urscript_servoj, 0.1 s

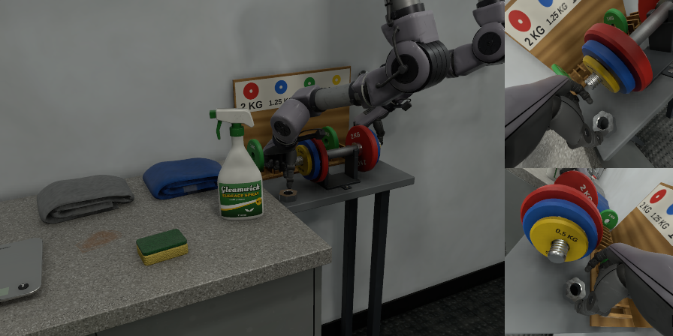R joints -25 -6 101 30 -57 -68, 258 -148 51, 0 0 -100, 62 79 0, 37, tips 15 11 124, 24 82 125, 5 44 74, -11 40 66, -27 37 60. L joints -27 -1 100 26 -44 -46, 275 204 51, 0 0 -100, -86 52 0, 36, tips 15 -11 124, 24 -82 126, 5 -43 74, -11 -40 66, -27 -37 60. Torso joints 775. Base. Camera -516 1016 529, 70 -61 -36, -67 -74 -5
servoj([-0.4346, -0.1079, 1.7552, 0.5155, -0.9882, -1.1857]) # right
rq_move(157) # right
set_thumb([0.015, 0.011, 0.124]) # right
set_index([0.024, 0.082, 0.125]) # right
set_middle([0.005, 0.044, 0.074]) # right
set_ring([-0.011, 0.040, 0.066]) # right
set_little([-0.027, 0.037, 0.060]) # right
servoj([-0.4627, -0.0233, 1.7513, 0.4451, -0.7750, -0.7979]) # left
rq_move(159) # left
set_thumb([0.015, -0.011, 0.124]) # left
set_index([0.024, -0.082, 0.126]) # left
set_middle([0.005, -0.043, 0.074]) # left
set_ring([-0.011, -0.040, 0.066]) # left
set_little([-0.027, -0.037, 0.060]) # left
set_torso([0.775])
set_base([0.000, 0.000, 0.0000])

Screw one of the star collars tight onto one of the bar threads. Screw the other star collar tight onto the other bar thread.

servoj([-0.4162, -0.1013, 1.7003, 0.5325, -0.9551, -1.2049]) # right
rq_move(158) # right
set_thumb([0.015, 0.012, 0.124]) # right
set_index([0.024, 0.081, 0.125]) # right
set_middle([0.005, 0.043, 0.075]) # right
set_little([-0.027, 0.037, 0.059]) # right
servoj([-0.4569, -0.0295, 1.6982, 0.4287, -0.7107, -0.7630]) # left
rq_move(158) # left
set_ring([-0.012, -0.040, 0.065]) # left
set_little([-0.028, -0.037, 0.060]) # left
